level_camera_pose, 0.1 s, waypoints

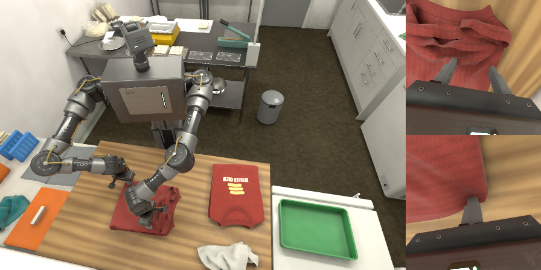R -464 1119 515, 0 100 0, -99 0 15, 0. L -290 1087 302, 0 100 0, -16 0 -99, 70. Base. Camera 1143, -2 79 61, 100 3 0
R384780379500600500401500515000 L428772325500600500484500401070 B500500500

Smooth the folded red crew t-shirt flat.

R384780379501600501401501516000
